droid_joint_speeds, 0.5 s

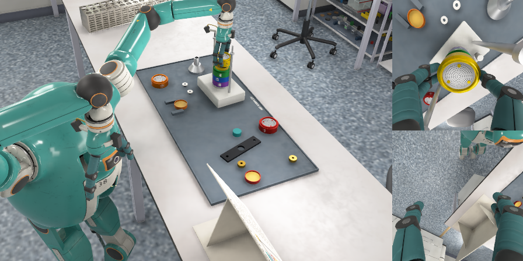R joints -12 146 63 97 -36 100 141, 319 -191 367, 0 0 -100, 1 100 0, 126, tips 0 -75 146, 12 74 147, -12 74 147. L joints 113 125 -98 80 -79 100 69, 244 685 186, -1 -1 -100, -4 100 -1, 68, tips 0 46 145, 12 -39 147, -12 -39 147. Torso joints 472. Base. Camera 805 -742 1108, -32 69 -65, 90 44 1

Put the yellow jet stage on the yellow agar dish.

[0.00, 0.00, 0.00, 0.00, 0.00, 0.00, 0.00, 0.00, 0.000, 0.000, 0.000, 0.000, 0.000, 0.000, 0.000, 0.000, 0.000, -0.04, 0.07, -0.08, 0.12, 0.02, -0.19, 0.03, 0.58, 0.000, 0.000, 0.000, 0.000, 0.000, 0.000, 0.000, 0.000, 0.000, 0.000, 0.000, 0.000, 0.000]
